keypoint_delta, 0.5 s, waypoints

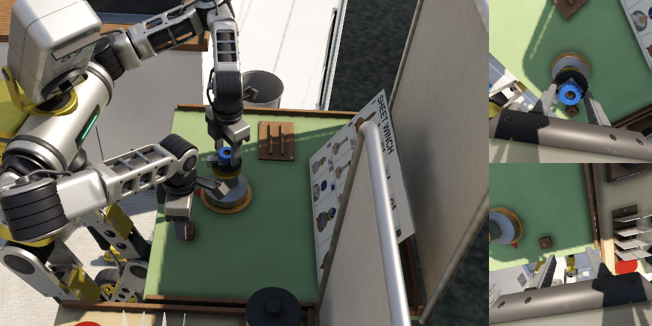R -97 1002 738, 0 100 0, -4 0 -100, 56. L -9 1027 962, 0 100 0, 61 0 -79, 53. Base. Camera 1184, 2 74 67, 100 -3 0

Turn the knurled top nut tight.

R500500500 L500500500484500522517500479 B500500500
